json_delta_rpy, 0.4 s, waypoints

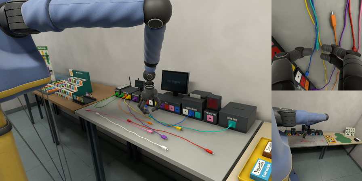R 602 -505 39, 7 10 -99, -82 57 0, 23, tips 0 -23 159, 15 22 160, -15 22 160. Base. Camera -368 -1119 570, 77 57 -31, 57 -82 -9

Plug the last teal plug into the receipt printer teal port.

{"arm": {"position": {"x": 40.5, "y": 63.0, "z": -15.3}, "rotation": {"roll": -3.7, "pitch": 2.5, "yaw": 1.6}, "grip": 0.12, "thumb": {"thumb_x": 0.0, "thumb_y": 1.6, "thumb_z": 0.3}, "index": {"index_x": 0.0, "index_y": -0.8, "index_z": 0.0}, "middle": {"middle_x": 0.0, "middle_y": -1.7, "middle_z": 0.2}}}
